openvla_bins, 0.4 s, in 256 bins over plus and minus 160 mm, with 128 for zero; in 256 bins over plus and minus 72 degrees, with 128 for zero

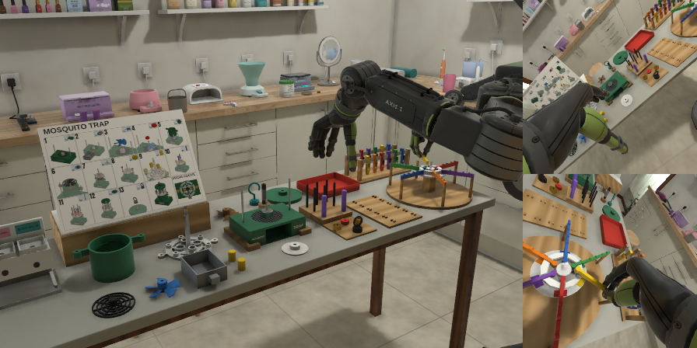R 599 -76 1784, 3 94 33, -100 3 0, 1, tips 15 39 125, 23 56 125, 6 55 126, -10 43 56, -22 42 51. L 177 -34 1099, 3 94 33, 36 30 -88, 96, tips 15 12 123, 21 -106 124, 4 -106 125, -13 -107 122, -28 -104 102. Base. Camera 646, -2 -94 -33

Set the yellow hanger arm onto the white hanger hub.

129 130 128 128 125 128 0 128 128 128 128 128 128 128 128 128 128 128 128 128 128 128 128 128 128 128 128 128 255 128 128 128 128 128 128 128 128 128 128 128 128 128 128 128 128 128 128
